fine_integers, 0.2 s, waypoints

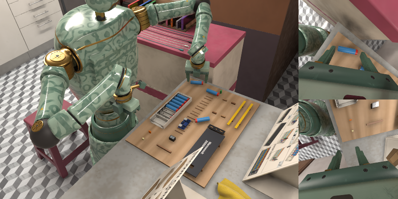R 378 -200 141, -1 0 -100, 100 -2 -1, 44. L 407 281 40, -11 24 -96, 91 42 0, 78. Base. Camera 916 -653 851, -51 55 -66, 78 62 -8
37799,-19978,14057,-22385,-21947,103,4394,40714,28094,4030,-15691,-24506,-2126,7790,0,0,0

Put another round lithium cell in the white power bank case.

37798,-19975,14054,-22385,-21948,105,4394,40672,28082,3486,-15708,-24511,-2119,7790,4,-6,-3
